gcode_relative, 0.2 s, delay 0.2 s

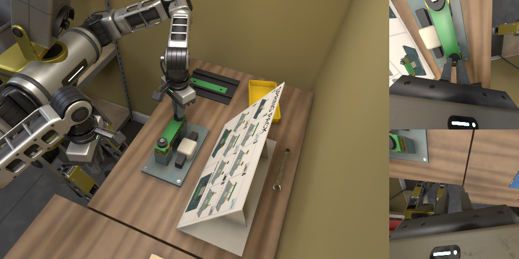R 329 -232 196, 0 0 -100, 30 -95 0, 25. L 423 62 128, 0 0 -100, -86 50 0, 12. Base. Camera 686 -519 823, -21 59 -78, 93 36 2

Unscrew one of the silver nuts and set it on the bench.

T2 G91 G1 X0.6 Y0.6 Z0.2 A0.1 B0.1 C24.2 S0.3
